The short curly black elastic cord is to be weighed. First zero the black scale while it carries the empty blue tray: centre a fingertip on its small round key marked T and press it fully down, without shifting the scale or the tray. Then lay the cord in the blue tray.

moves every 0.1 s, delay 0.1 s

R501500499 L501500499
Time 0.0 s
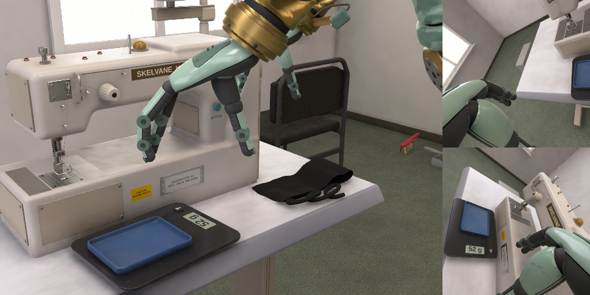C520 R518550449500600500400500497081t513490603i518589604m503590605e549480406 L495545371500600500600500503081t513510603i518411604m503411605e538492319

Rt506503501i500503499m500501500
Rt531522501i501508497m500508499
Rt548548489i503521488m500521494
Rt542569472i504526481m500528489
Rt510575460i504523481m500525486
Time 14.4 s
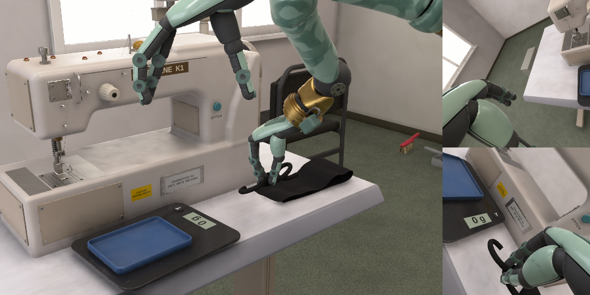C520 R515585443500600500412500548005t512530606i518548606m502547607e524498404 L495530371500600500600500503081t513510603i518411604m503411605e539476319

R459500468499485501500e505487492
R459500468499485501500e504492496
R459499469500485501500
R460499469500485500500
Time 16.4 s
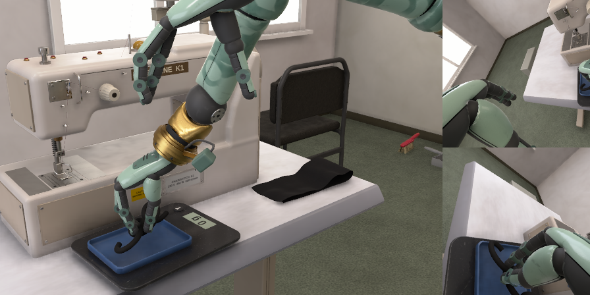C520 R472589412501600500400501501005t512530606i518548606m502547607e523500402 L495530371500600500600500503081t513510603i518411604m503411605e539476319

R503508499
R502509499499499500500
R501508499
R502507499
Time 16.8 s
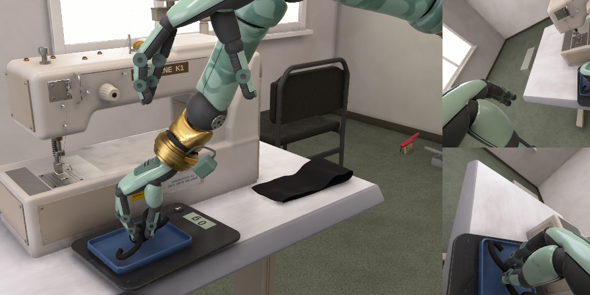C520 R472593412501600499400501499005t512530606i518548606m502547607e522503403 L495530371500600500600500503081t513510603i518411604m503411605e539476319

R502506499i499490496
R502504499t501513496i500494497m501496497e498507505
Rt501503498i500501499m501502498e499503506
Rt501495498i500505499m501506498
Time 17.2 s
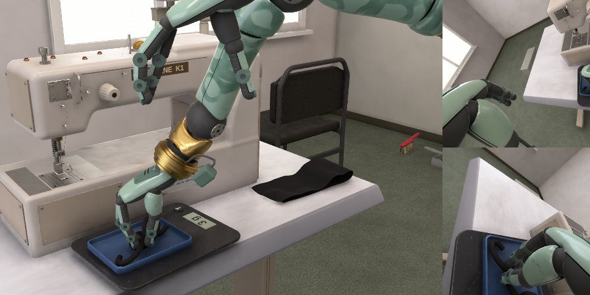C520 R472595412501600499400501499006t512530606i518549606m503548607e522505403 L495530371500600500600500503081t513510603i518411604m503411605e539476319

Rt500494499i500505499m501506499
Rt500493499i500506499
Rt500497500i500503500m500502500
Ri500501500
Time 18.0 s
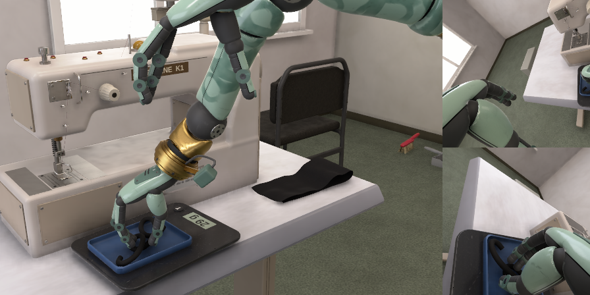C520 R472595412501600499400501499018t513524604i518555605m504554605e522504403 L495530371500600500600500503081t513510603i518411604m503411605e539476319

R504477497
R507472494t500495500i500504500m500505500
R511468488t500487500i500513500m500513500
R516466483t500479500i500520500m500517500
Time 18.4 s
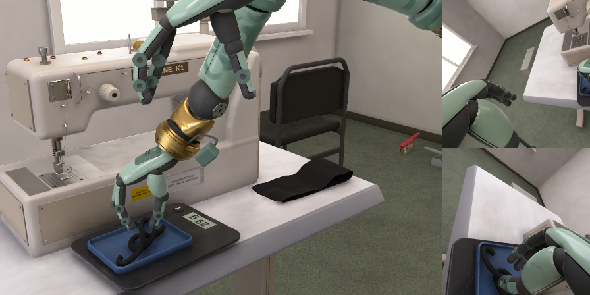C520 R473584410500600499400500500023t513522604i518557605m504557605e526493402 L495530371500600500600500503081t513510603i518411604m503411605e539476319

R517470483t500475500i500525500m500521501
R515476485t500477499i500522499m500523500
R511483489t500485498m500518499
R507489493i500506499m500510499
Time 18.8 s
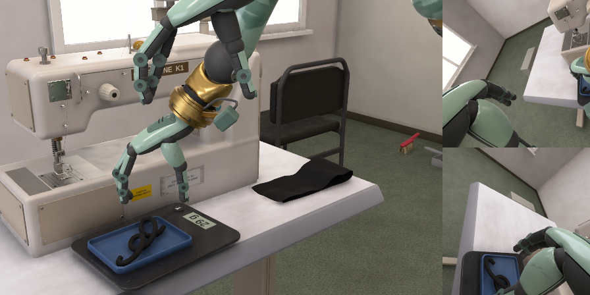C520 R480572404500600499400500500078t512494604i518586605m503584606e532482397 L495530371500600500600500503081t513510603i518411604m503411605e539476319

R504495496
hold
hold
hold
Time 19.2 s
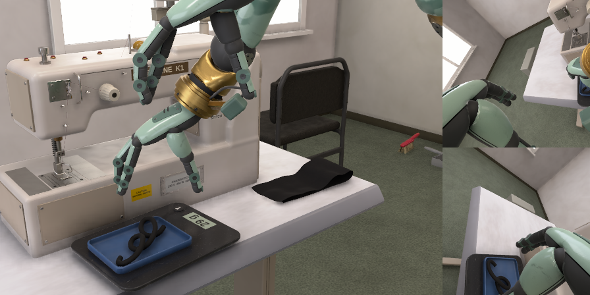C520 R481570403501600499400501499081t512490603i518589604m503590605e533481397 L495530371500600500600500503081t513510603i518411604m503411605e539476319

hold
hold
hold
hold
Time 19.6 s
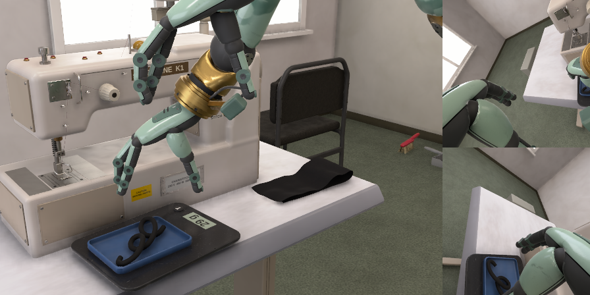C520 R481570403501600499400501499081t512490603i518589604m503590605e533481397 L495530371500600500600500503081t513510603i518411604m503411605e539476319

hold
hold
hold
hold
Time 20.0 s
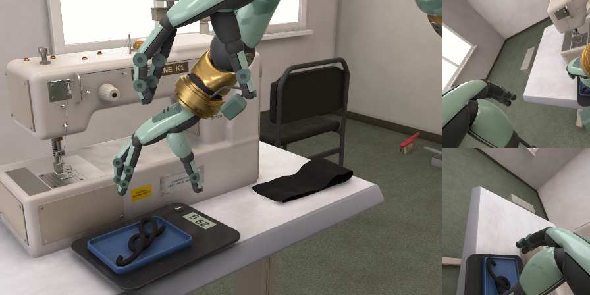C520 R481570403501600499400501499081t512490603i518589604m503590605e533481397 L495530371500600500600500503081t513510603i518411604m503411605e539476319

done
